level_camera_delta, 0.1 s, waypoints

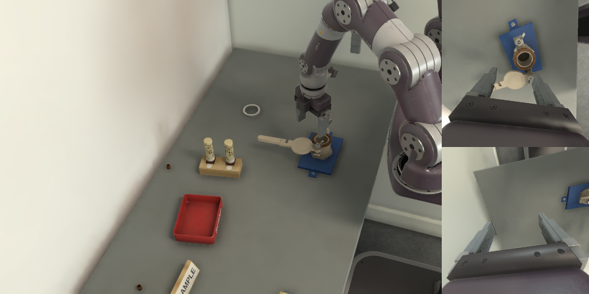R 330 1001 1393, 0 100 0, -37 0 -93, 94. L 157 1089 1127, -1 100 0, 60 1 -80, 76. Base. Camera 1215, -7 72 70, 100 9 0

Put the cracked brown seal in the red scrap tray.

R500500500500500500500 L528502498500470499500 B500500500
